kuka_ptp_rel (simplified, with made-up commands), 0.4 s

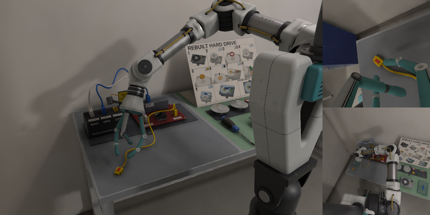R joints 106 1 -117 95 135 -39 121, 422 253 60, -33 47 -82, 47 -67 -57, 56, tips 0 53 154, 21 12 200, -22 13 200. Torso joints 329. Base. Camera -228 540 607, 73 -50 -47, -57 -82 1

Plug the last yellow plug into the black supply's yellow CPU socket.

PTP_REL {A1 -2.80, A2 -3.66, A3 -2.16, A4 -1.37, A5 -2.15, A6 3.96, A7 1.90}
GRIP(55.2)
